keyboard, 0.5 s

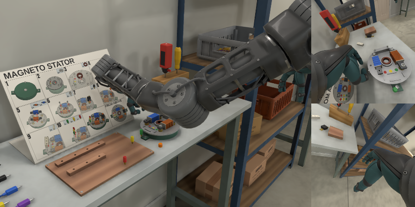R 505 421 1030, 0 100 0, -27 0 96, 86, tips 15 -4 125, 24 97 125, 6 98 125, -10 40 66. L -51 482 983, 20 97 -12, -53 0 -85, 7, tips 18 -31 106, 18 -63 108, 6 -43 74, -10 -40 66. Base. Camera 529, 0 41 91, 100 -1 0

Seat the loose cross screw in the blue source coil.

R> x1 L> f13
